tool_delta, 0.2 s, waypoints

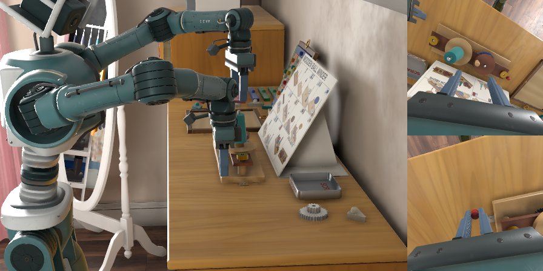R 43 575 1626, 1 100 -1, -5 1 100, 17. L 93 432 1863, -1 100 0, -28 0 96, 60. Base. Camera 1660, 0 28 96, 100 1 0

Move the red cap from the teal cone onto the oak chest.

R504492534500500500483 L515456487500500517500 B500500500
